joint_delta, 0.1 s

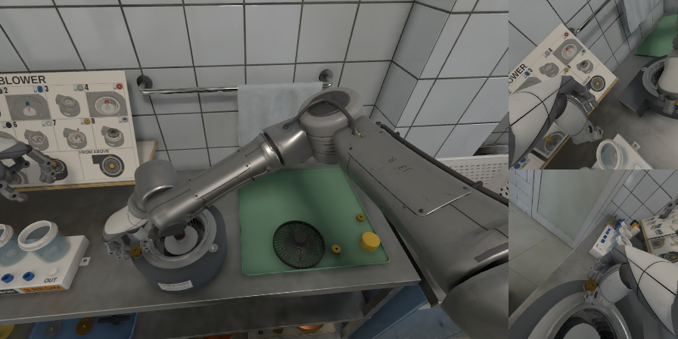R joints 88 12 -96 100 68 -33 23, 453 257 114, 0 -1 -100, -6 100 -1, 25, tips 15 31 134, 26 72 135, 7 73 135, -11 44 71. L joints 37 107 -45 129 82 -38 27, 530 437 278, 0 0 -100, -94 34 0, 40, tips 14 -22 134, 25 -79 135, 7 -79 135, -11 -43 71. Torso joints 749. Base. Camera 137 -4 662, 72 -7 -69, -9 -100 0

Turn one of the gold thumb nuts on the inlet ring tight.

R521485524442761504159492t500503500i500495500m500495500r500500500 L501498500499500498500501t500500500m500500500r500499499 B500500500
